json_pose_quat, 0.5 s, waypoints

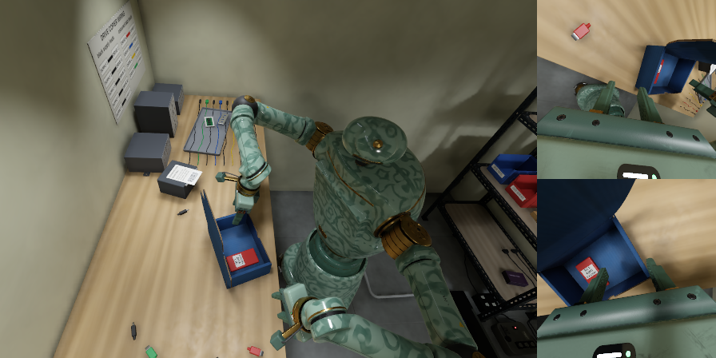R 507 -81 971, 22 -8 -97, -34 -94 0, 67. L 503 246 988, 14 -50 -86, 0 -87 50, 40. Base. Camera 696 425 1714, -34 -60 -73, -91 40 10
{"right": {"position": [0.507, -0.081, 0.971], "rotation": [0.020, 0.978, -0.170, 0.117], "gripper": 0.067}, "left": {"position": [0.503, 0.246, 0.988], "rotation": [0.259, 0.963, 0.018, 0.068], "gripper": 0.040}, "base": [0.000, 0.000, 0.000]}

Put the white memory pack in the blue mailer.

{"right": {"position": [0.483, -0.274, 0.972], "rotation": [0.049, 0.923, -0.365, 0.109], "gripper": 0.064}, "left": {"position": [0.503, 0.246, 0.989], "rotation": [0.259, 0.963, 0.018, 0.069]}}
